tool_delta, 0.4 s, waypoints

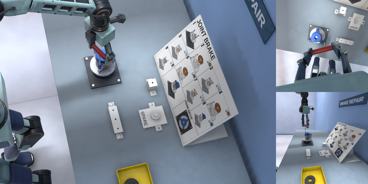R -15 1345 800, 2 100 1, 68 -1 -73, 78. Base. Camera 2384, 8 90 43, 100 -9 0

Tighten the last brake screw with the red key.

R500500492501499463490 B500500500
